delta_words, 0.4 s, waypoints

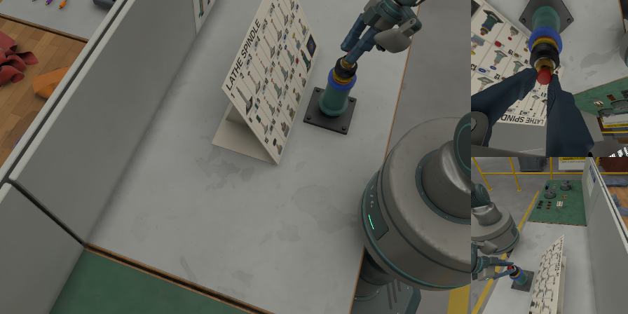R 304 847 733, -46 86 -22, 18 -15 -97, 23. Base. Camera 1116, 0 89 46, 100 -1 0

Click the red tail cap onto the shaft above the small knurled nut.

R left 2 down 6 near 1 tipnear 1 close 8 B500500500
